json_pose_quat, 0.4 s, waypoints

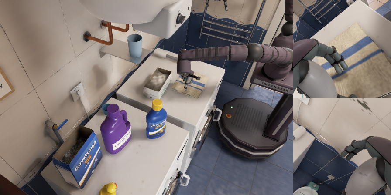R 562 51 1223, 0 0 -100, 100 0 0, 114, tips 15 -25 137, 23 109 141, 6 109 141, -9 32 70, -22 32 63. L 534 531 894, 0 0 -100, -5 100 0, 52, tips 15 -9 140, 24 -76 141, 6 -76 140, -9 -32 70, -22 -32 62. Camera 244 1578 1899, 34 -59 -73, -87 -50 0
{"right": {"position": [0.562, 0.051, 1.223], "rotation": [0.000, 0.707, 0.707, -0.001], "gripper": 0.114, "thumb": [0.015, -0.025, 0.137], "index": [0.023, 0.109, 0.141], "middle": [0.006, 0.109, 0.141], "ring": [-0.009, 0.032, 0.070], "little": [-0.022, 0.032, 0.063]}, "left": {"position": [0.534, 0.531, 0.894], "rotation": [0.001, -0.026, 1.000, -0.002], "gripper": 0.052, "thumb": [0.015, -0.009, 0.140], "index": [0.024, -0.076, 0.141], "middle": [0.006, -0.076, 0.140], "ring": [-0.009, -0.032, 0.070], "little": [-0.022, -0.032, 0.062]}}

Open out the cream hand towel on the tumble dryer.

{"right": {"rotation": [0.000, 0.707, 0.707, 0.000], "thumb": [0.015, -0.024, 0.137]}, "left": {"position": [0.535, 0.527, 0.891], "rotation": [0.002, -0.008, 1.000, -0.002], "index": [0.024, -0.075, 0.140], "middle": [0.006, -0.076, 0.141], "little": [-0.023, -0.031, 0.063]}}
